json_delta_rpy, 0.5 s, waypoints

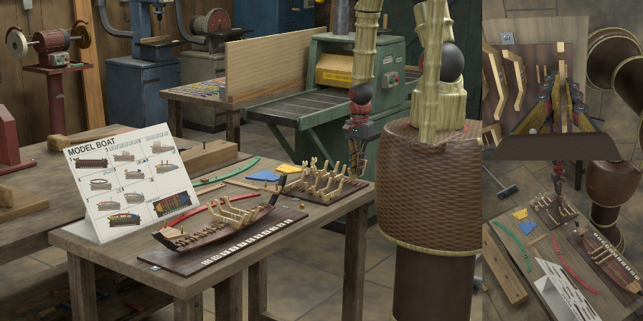R 382 -144 62, 0 0 -100, -100 -3 0, 7. Camera -837 1945 828, 62 -73 -29, -77 -64 0

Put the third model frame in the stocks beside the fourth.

{"arm": {"position": {"x": 14.4, "y": 95.5, "z": 59.6}, "rotation": {"roll": 0.1, "pitch": 0.3, "yaw": 16.7}, "grip": 0.00}}
